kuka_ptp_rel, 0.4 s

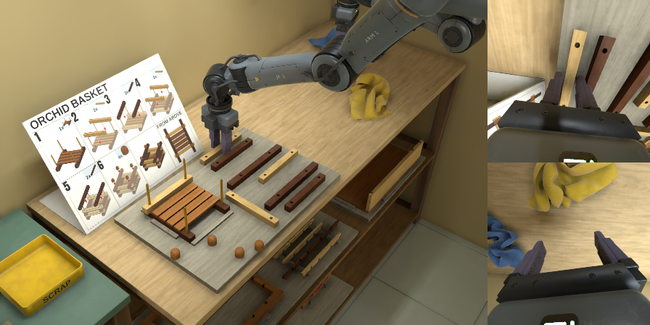R joints -11 -2 20 114 8 -103 -28, 335 -375 174, 0 0 -100, 0 100 0, 94. L joints 27 -13 -6 42 26 -69 62, 536 110 36, 0 0 -100, -96 26 0, 30. Torso joints 629. Base. Camera -20 1189 958, 32 -71 -63, -91 -41 0

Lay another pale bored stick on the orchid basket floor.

L: GRIP(0.0)
